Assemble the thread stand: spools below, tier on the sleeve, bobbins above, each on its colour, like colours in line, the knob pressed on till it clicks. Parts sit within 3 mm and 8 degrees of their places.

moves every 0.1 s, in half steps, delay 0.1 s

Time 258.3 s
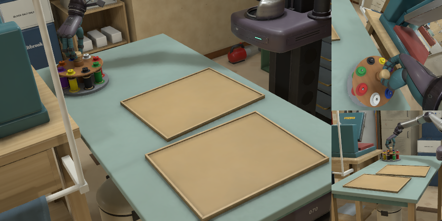C530 R404648619500600500452499412027t514524624i525566626m507567625r490543556l478542551e499575654

Rt500491500i500511500m500511500r500499502l500499501
R503494499t500482500i500518500m500517500r500498504l501498505
R503474499t501487500i499514500m500513500r500499503l500499504
R504450501t501498500i499503500m500502500r500499506l501498504
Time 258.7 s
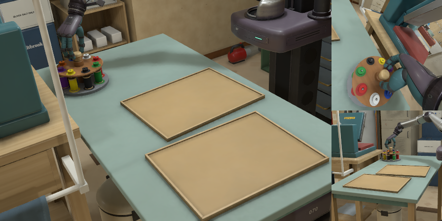C530 R404647619500600500452499412058t515509624i524582626m507582625r490541560l478540554e499575654

R507414509t500495500i499507500m500507500l501499504
R514392520t500495500r500499505l501499504
R524382539r500500502
R534390558r500500502
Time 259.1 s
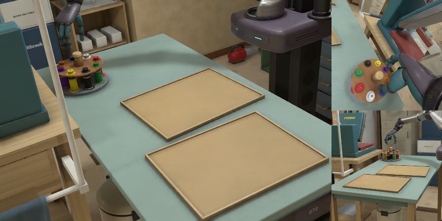C530 R404634621499600500452499412068t515506624i523588626m507588625r490540565l479539558e501570654

R539406566r500500501l500500501
R538420564
R530438550
R523454535
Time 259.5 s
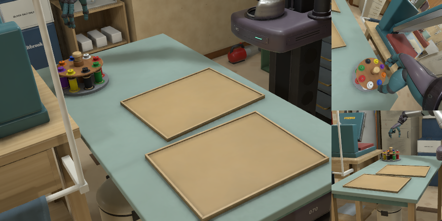C530 R410618632499600500452499412070t515504624i523589626m507589625r490540566l478539559e509560659

R514472520
R509486510
hold
hold
